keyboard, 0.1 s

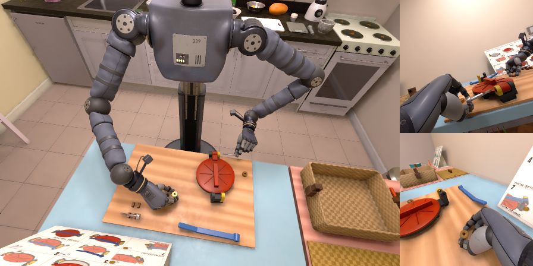R -63 749 294, 54 77 35, 55 0 -84, 8, tips 16 30 124, 16 62 125, 7 44 67, -10 41 60, -21 40 54. L 211 729 483, -41 63 -66, -6 70 71, 4, tips 17 -34 123, 16 -61 125, 7 -45 63, -10 -43 56, -22 -41 51. Camera 770, 4 77 63, 100 -5 0

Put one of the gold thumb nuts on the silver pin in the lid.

R> x8 L> a3 r1 l2 x4
